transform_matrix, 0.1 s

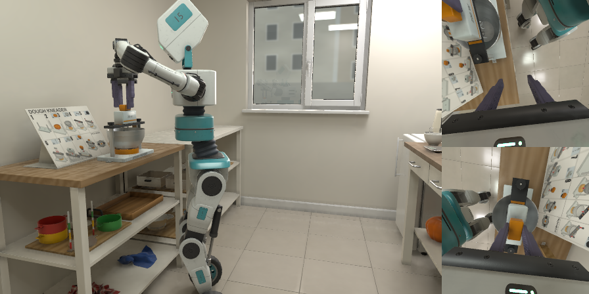R 393 -73 1125, 1 0 -100, 91 -42 1, 35. L 360 160 1141, 1 0 -100, -91 42 0, 68. Base. Camera 109 1724 1189, -12 -98 -16, -99 12 0
right matrix: 0.423 0.906 0.006 0.393 0.906 -0.423 0.001 -0.073 0.004 0.005 -1.000 1.125; gripper: 0.035
left matrix: -0.419 -0.908 0.005 0.360 -0.908 0.419 0.002 0.160 -0.004 -0.004 -1.000 1.141; gripper: 0.068
base: 0.000 0.000 0.000

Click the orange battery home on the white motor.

right matrix: 0.416 0.909 0.000 0.391 0.909 -0.416 -0.006 -0.075 -0.005 0.002 -1.000 1.124; gripper: 0.025
left matrix: -0.420 -0.908 0.003 0.362 -0.908 0.420 0.002 0.160 -0.003 -0.002 -1.000 1.142
